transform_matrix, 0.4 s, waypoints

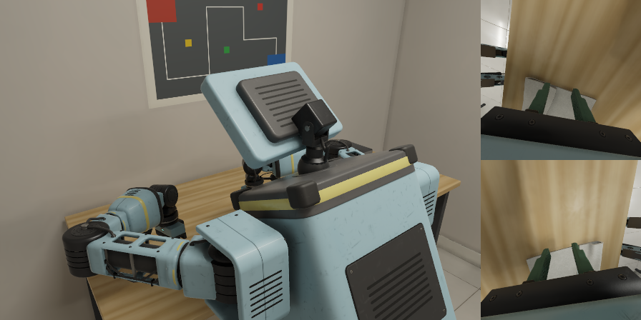R 505 -152 80, -17 -3 -98, -98 -12 18, 42. L 474 203 80, -18 -3 -98, 98 12 -18, 42. Base. Camera -377 532 779, 76 -52 -39, -57 -82 -2
right matrix: 0.128 -0.976 -0.175 0.505 -0.992 -0.125 -0.027 -0.152 0.005 0.177 -0.984 0.080; gripper: 0.042
left matrix: -0.122 0.976 -0.181 0.474 0.993 0.119 -0.028 0.203 -0.006 -0.183 -0.983 0.080; gripper: 0.042
base: 0.000 0.000 0.000

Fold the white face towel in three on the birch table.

right matrix: 0.127 -0.983 -0.132 0.507 -0.992 -0.126 -0.023 -0.151 0.006 0.134 -0.991 0.083
left matrix: -0.121 0.982 -0.146 0.479 0.993 0.119 -0.025 0.203 -0.007 -0.148 -0.989 0.084
